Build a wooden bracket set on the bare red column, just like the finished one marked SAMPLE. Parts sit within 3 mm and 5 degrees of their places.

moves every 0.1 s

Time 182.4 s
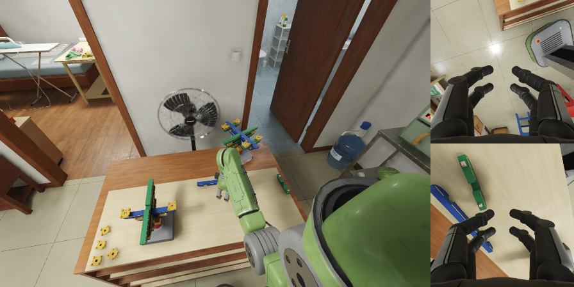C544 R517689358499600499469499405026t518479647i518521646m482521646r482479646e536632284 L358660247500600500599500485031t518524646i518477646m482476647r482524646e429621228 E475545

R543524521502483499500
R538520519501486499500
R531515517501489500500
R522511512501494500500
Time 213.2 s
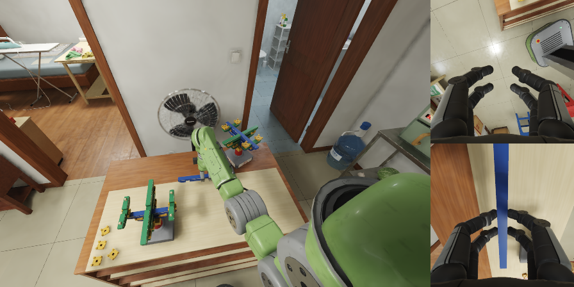C544 R492676375499600500514501401012t518486646i518515646m482515646r482486646e523618303 L358661247500600500599500485031t518524646i518477646m482476647r482524646e429622228 E475545

R471461475
R469463473
R467467470
R466472468
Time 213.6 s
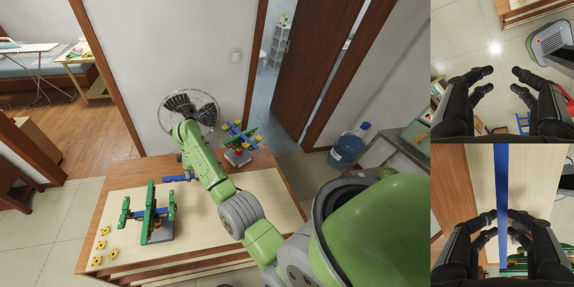C544 R477658362499600500514500401012t518486646i518515646m482515646r482486646e519612299 L358661247500600500599500485031t518524646i518477646m482476647r482524646e429622228 E475545

R464478466499499500500
R462483465
R461488464e483492490
R461493464500500500500e482494490
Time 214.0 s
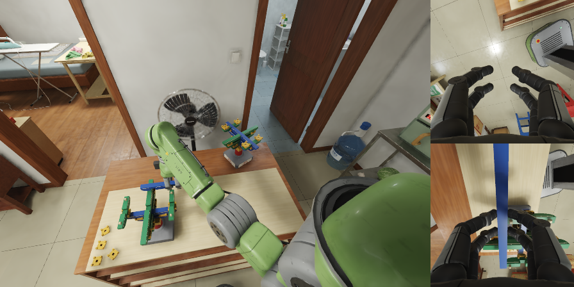C544 R460651347500600500515500401012t518486646i518515646m482515646r482486646e512609294 L358661247500600500599500485031t518524646i518477646m482476647r482524646e429622228 E475545

R461498465e481498491
R462502466
R467505471
R473506476
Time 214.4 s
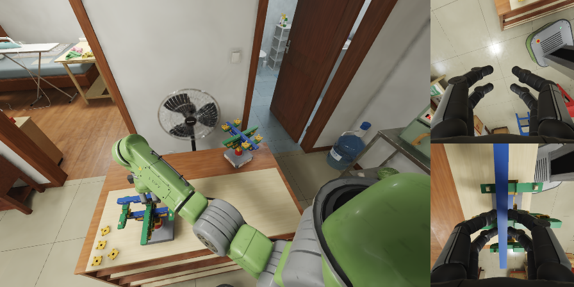C544 R443651334500600500515500401012t518486646i518515646m482515646r482486646e504608290 L358661247500600500599500485031t518524646i518477646m482476647r482524646e430622228 E475545

R482506483
R490505489
R496502495
hold
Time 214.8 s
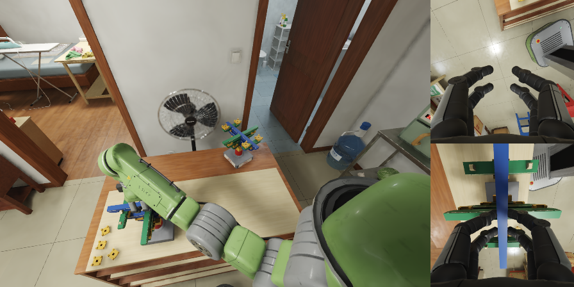C544 R437654329500600500515500401012t518486646i518515646m482515646r482486646e501610289 L358661247500600500599500485031t518524646i518477646m482476647r482524646e430622228 E475545

R502499499500499500500
hold
hold
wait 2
R502499500
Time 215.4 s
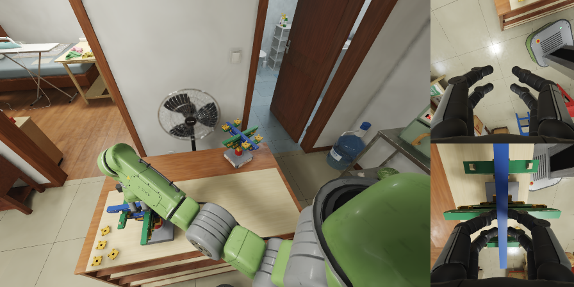C544 R437654328500600500516500401012t518486646i518515646m482515646r482486646e501610289 L358661247500600500599500485031t518524646i518477646m482476647r482524646e430622228 E475545

hold
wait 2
R502502499
R503505499499500501500
R503508499
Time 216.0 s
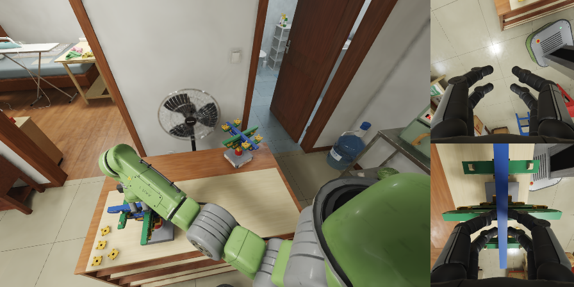C544 R437655328500600499516500401012t518486646i518515646m482515646r482486646e501611289 L358661247500600500599500485031t518524646i518477646m482476647r482524646e430622228 E475545

R502511500
R501513500
R502513499
R502509499
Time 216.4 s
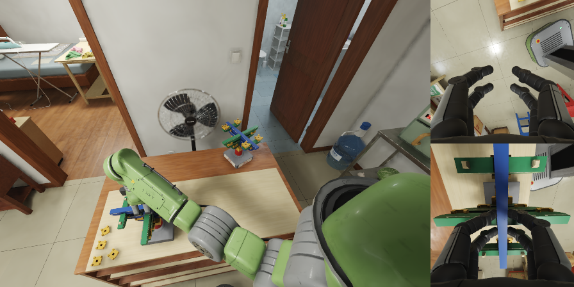C544 R437661328499600499516499401012t518486646i518515646m482514646r482486646e502614289 L358661247500600500599500485031t518524646i518477646m482476647r482524646e430622228 E475545

R502505499
R501503499
R501503499500501500500
hold
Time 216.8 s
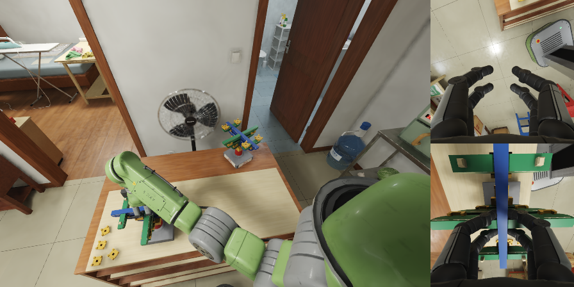C544 R437663328500600499515499401012t518486646i518515646m482515646r482486646e502615289 L358661247500600500599500485031t518524646i518477646m482476647r482524646e430622228 E475545

hold
R500500499 Lt500498500i500502500m500503500r500498500
R498500499t500510496i500485494m500485494r500514495 Lt500497499i500504499m500504499r500496499
Rt500503499i500495498m500495498r500505498 Lt500494499i500509498m500509498r500491498
